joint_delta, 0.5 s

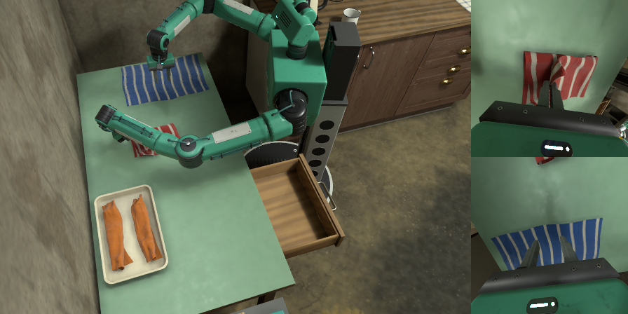R joints 101 26 -93 91 98 -91 -44, 617 -83 935, 3 0 -100, 95 32 3, 44. L joints 83 23 -82 52 105 -109 -37, 688 192 835, -45 -17 -88, -82 -30 48, 4. Torso joints 499. Base. Camera 298 1247 2139, -1 -60 -80, -100 -1 2

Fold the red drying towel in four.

R500500500499500500500500 L501485498463492497477502 B500500500
